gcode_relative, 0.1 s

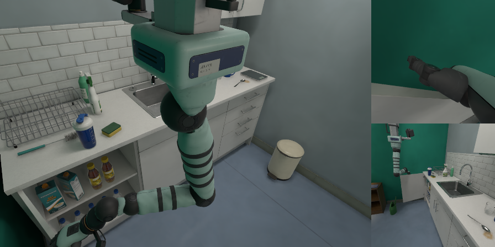R 133 371 863, 6 20 -98, 33 92 21, 20, tips 97 65 74, 25 100 126, 5 100 125, -15 98 122, -40 102 103. Base. Camera -318 267 1654, 61 -53 -59, -63 -78 5

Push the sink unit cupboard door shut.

G91 G1 X3.7 Y-21.0 Z-1.1 A1.1 B-0.4 C-3.7 S20.1
